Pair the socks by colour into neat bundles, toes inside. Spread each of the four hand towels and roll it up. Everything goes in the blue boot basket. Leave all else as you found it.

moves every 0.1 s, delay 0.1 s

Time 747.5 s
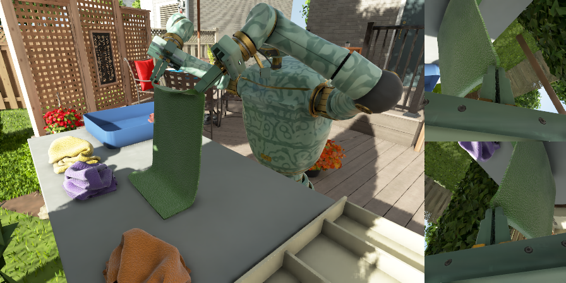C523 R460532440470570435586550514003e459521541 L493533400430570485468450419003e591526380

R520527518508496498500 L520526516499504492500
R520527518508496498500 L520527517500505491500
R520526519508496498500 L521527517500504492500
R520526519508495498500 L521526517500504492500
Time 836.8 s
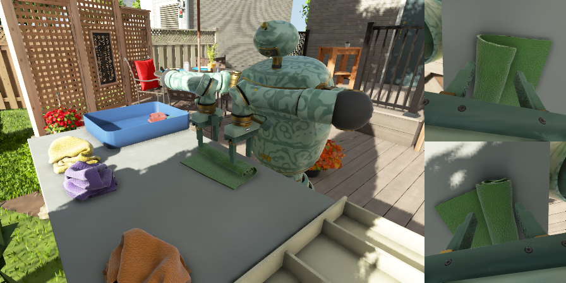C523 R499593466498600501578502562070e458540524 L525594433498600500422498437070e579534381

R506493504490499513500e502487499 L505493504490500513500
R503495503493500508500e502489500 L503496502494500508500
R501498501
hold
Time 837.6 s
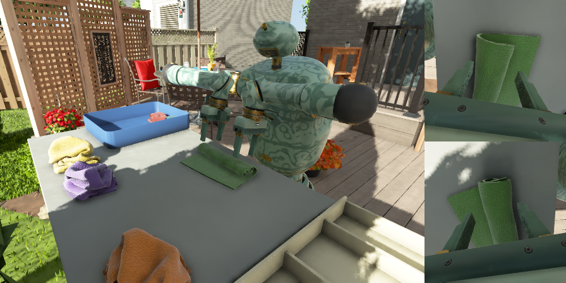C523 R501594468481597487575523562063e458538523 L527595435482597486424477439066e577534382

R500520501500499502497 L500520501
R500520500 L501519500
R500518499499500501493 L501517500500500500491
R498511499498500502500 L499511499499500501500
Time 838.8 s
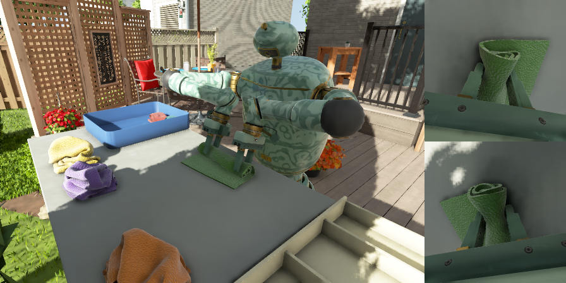C523 R499604466470593479570536561027e459542520 L524605433474594478426466441028e575541382

R498499499499500502493 L498499498498500502492
R498499499499500502500 L497499498498500502500
R498499499499500502500 L498499498
R498499499499500501500 L499499499
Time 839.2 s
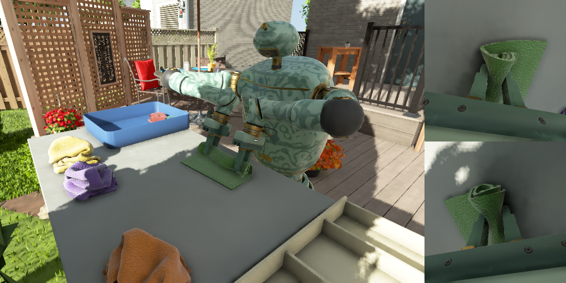C523 R498604465468592477569539561022e459541520 L523605432471593476428462442022e574541382

hold
R500500500500500500496 L500500500500500500496
R500500500500500500492 L500500500500500500492
hold
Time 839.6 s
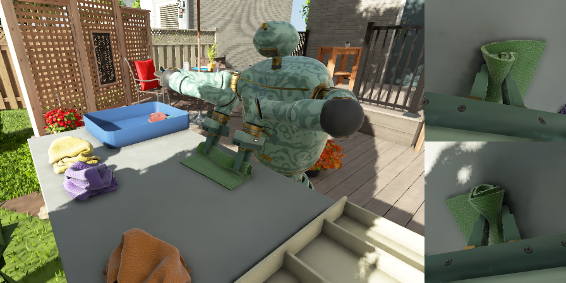C523 R498604465467592477569540560018e459541520 L523605432471592476428462443019e574541382

R500499500500500500491 L500499500500500500491
hold
R499499500500500500495 L500500499
hold
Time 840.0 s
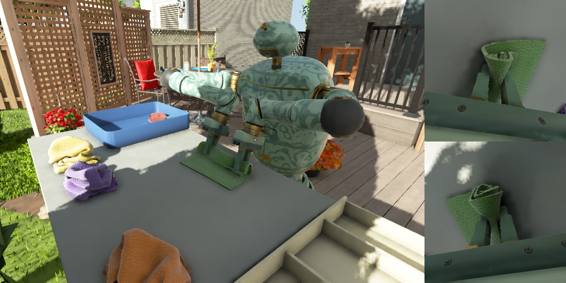C523 R498603465468592477569540560015e459541520 L523604432470592476428462443018e575541382

R500500500500500501494
hold
hold
R500500501
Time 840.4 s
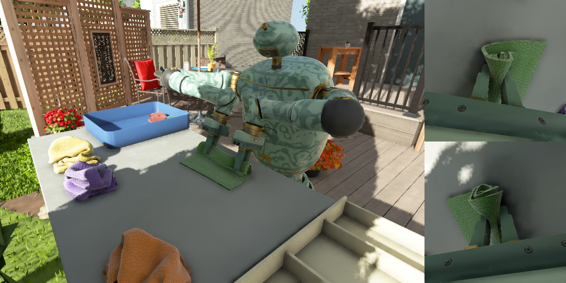C523 R498603465467591476569540560016e459541520 L523605432470592476428462443018e575541382

hold
hold
R504499503504499495500 L504499503504499496500
R507498506507499490500 L507498506508498493500
R509497508508499489500 L509497507509498491500
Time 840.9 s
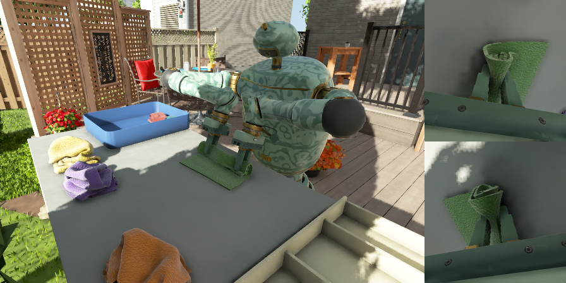C523 R499603466474595481571532563016e458542522 L524604433475595481427469440018e576540381

R509497508509499489500 L509497507510498491500
R508498507510500489500 L509497507510498490500
R507498506510500488500 L508498506510499488500
R507497506510500487500 L507497506510500487500
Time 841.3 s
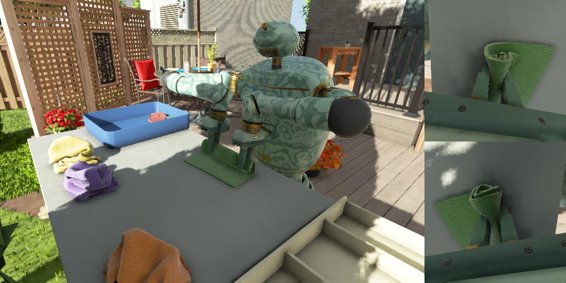C523 R503602469490599494574511566015e457545523 L528603436491599495425489435018e577540381

R507497506510500487500 L507496506510501488500
R505496503510501488500 L505495503510501488500
R502495500510501488500 L502494499510500488500
R501494498510500488500 L501493498510500488500
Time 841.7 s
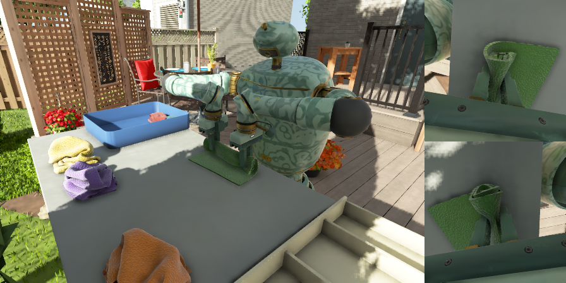C523 R505600470509599510574487566015e457547523 L530601437510599510425514436017e578540381

R500494498510500488500 L501494498509500488500
R499497497509500488500 L500496498509500489500
R498500497508501489500 L499499497509501489500
R498500496509501489500 L499500496509501489500
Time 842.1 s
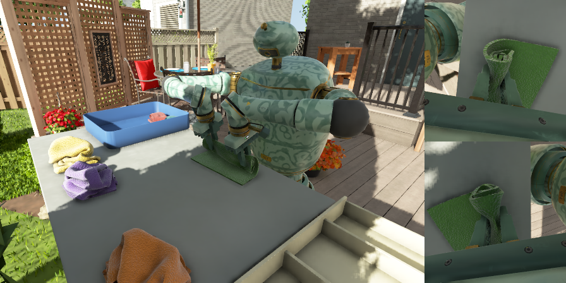C523 R504599468527594523570465562015e458549521 L530599436526594523429535439017e576541381

R497500495509500490500 L499501496508500490500
R493502492507500492500 L496502493506500492500
R490503490505500494500 L493503491505500493500
R490503491503500496500 L493503492503500496500
